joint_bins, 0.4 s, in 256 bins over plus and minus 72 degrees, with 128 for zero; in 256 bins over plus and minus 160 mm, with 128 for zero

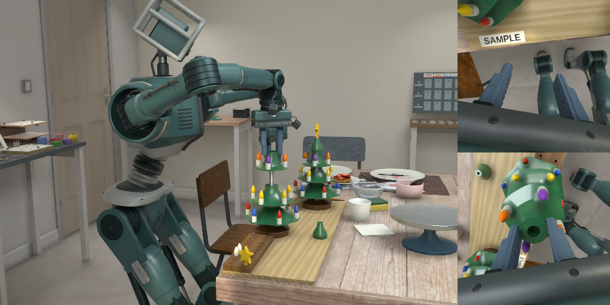R joints 113 28 -101 105 -70 85 -47, 412 -76 266, 0 1 -100, -86 -51 0, 35. L joints 100 51 -100 126 94 -84 55, 356 173 184, 0 0 -100, -33 -94 0, 55. Torso joints 371. Base. Camera 787 -1558 535, -32 93 -18, 95 32 -2

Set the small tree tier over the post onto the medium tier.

127 128 127 129 127 127 129 65 128 128 128 128 128 128 128 127 128 128 128 128
